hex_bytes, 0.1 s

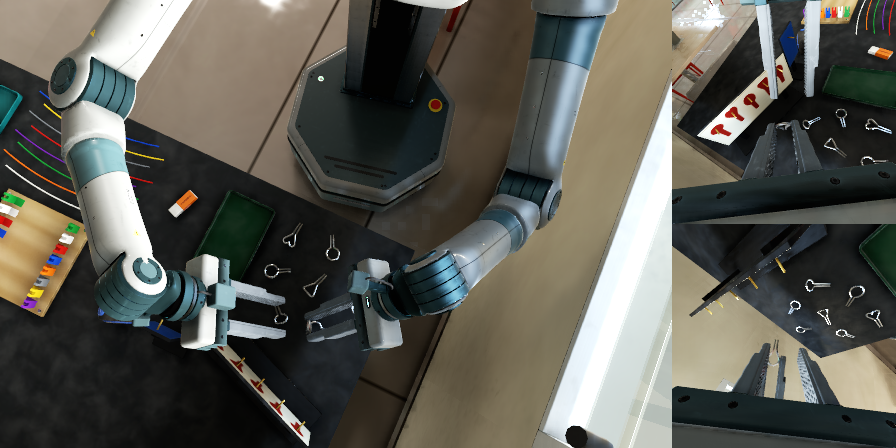R -88 845 -2, 65 75 -15, -5 25 97, 44. L -22 858 -18, -65 72 -24, -13 20 97, 24. Camera 1036, 1 98 18, 100 -1 0

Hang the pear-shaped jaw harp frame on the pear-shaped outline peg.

8758B0717800800800A7686B82B883840797744FFD
